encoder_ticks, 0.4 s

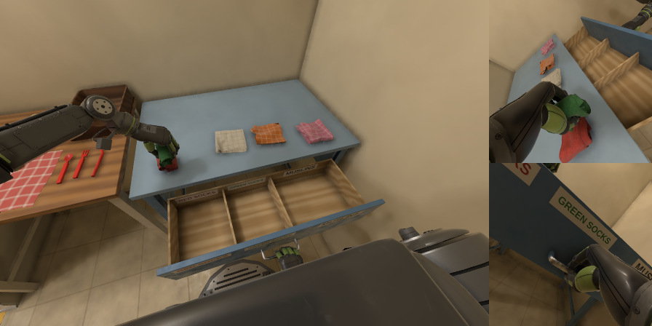R joints -1 41 -101 96 -81 -93 127, 176 -176 644, 63 1 -78, 78 0 63, 0, tips 14 45 123, 21 53 124, 3 47 124, -13 52 121, -28 62 110. L joints 88 38 -98 74 124 -62 -65, 535 143 912, 0 1 -100, 0 100 1, 12, tips 15 -34 124, 22 -61 126, 4 -61 125, -13 -57 122, -27 -57 109. Torso joints 407. Base. Head -15 52. Camera 95 -20 1369, 59 -16 -79, -26 -97 0
2033,2519,902,3135,1127,993,3498,0,14,45,123,21,53,124,3,47,124,-13,52,121,-28,62,110,3051,2482,938,2890,3457,1340,1312,12,15,-34,124,22,-61,126,4,-61,125,-13,-57,122,-27,-57,109,407,0,0,2048,1876,2641

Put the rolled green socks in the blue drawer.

2029,2520,901,3141,1126,988,3495,22,15,25,124,21,68,125,2,67,124,-13,68,121,-27,73,110,3051,2482,938,2890,3457,1340,1312,0,17,-49,119,21,-52,123,4,-57,124,-13,-56,121,-27,-57,109,407,0,0,2048,1876,2641
